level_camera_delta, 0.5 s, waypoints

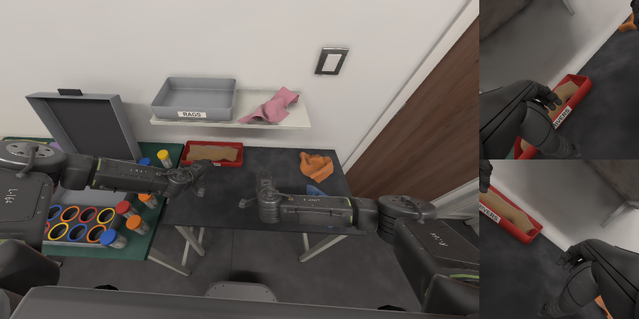R 76 609 351, -4 96 29, 9 -29 95, 60, tips 13 3 105, 17 75 105, 3 76 105, -10 77 102, -23 77 91. L -128 610 405, 16 96 24, -35 28 -89, 61, tips 13 -3 105, 18 -76 106, 3 -76 105, -11 -76 102, -23 -77 91. Base. Camera 708, 0 78 62, 100 0 0

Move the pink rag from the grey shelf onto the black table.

R501497495501500500501t500500501i500500500m500501500r500500500l500500500 L501497495501500500501t500500500i500499500m500500500r500500500l500499500
